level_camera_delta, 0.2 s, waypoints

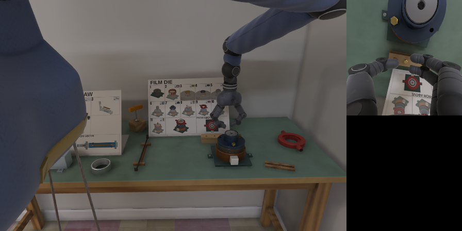R 234 492 968, 0 100 -1, -99 0 -11, 24, tips 0 -24 158, 15 22 160, -15 22 160. Base. Camera 1410, -2 41 91, 100 4 0

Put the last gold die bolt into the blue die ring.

R491506515500462500501t500500500i500499500m500500500 B500500500
